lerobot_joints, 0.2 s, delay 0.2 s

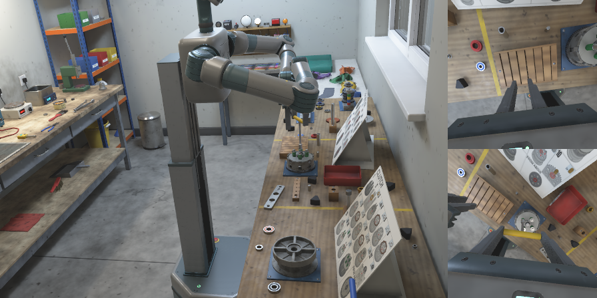R joints 73 13 -83 116 -104 99 70, 448 30 244, -1 0 -100, 51 -86 -1, 99. L joints 74 53 -110 136 59 -76 89, 378 243 129, 0 0 -100, 1 -100 0, 29. Torso joints 915. Base. Camera 544 -1889 953, -22 89 -40, 98 20 -10
{"right_j1.pos": 72.6, "right_j2.pos": 13.2, "right_j3.pos": -83.4, "right_j4.pos": 115.8, "right_j5.pos": -103.8, "right_j6.pos": 99.1, "right_j7.pos": 70.0, "right_grip.pos": 78, "left_j1.pos": 73.7, "left_j2.pos": 53.0, "left_j3.pos": -109.6, "left_j4.pos": 135.8, "left_j5.pos": 58.7, "left_j6.pos": -75.6, "left_j7.pos": 89.2, "left_grip.pos": 23, "t1.pos": 914.7, "forward.pos": 0.0, "left.pos": 0.0, "turn_left.pos": 0.0}

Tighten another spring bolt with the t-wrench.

{"right_j1.pos": 67.4, "right_j2.pos": 12.6, "right_j3.pos": -77.9, "right_j4.pos": 116.2, "right_j5.pos": -107.2, "right_j6.pos": 104.6, "right_j7.pos": 128.2, "right_grip.pos": 69, "left_j1.pos": 73.7, "left_j2.pos": 53.0, "left_j3.pos": -109.6, "left_j4.pos": 135.8, "left_j5.pos": 58.6, "left_j6.pos": -75.6, "left_j7.pos": 89.2, "left_grip.pos": 23, "t1.pos": 914.7, "forward.pos": 0.0, "left.pos": 0.0, "turn_left.pos": 0.0}
